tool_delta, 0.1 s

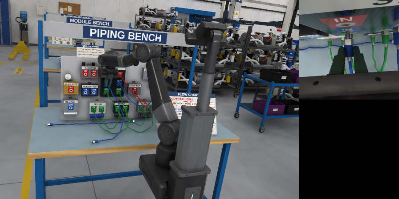R -240 462 1738, -12 93 35, 94 -1 34, 15. Base. Camera 753, 3 30 95, 99 -11 0

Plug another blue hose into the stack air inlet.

R503500500501502500485 B500500500
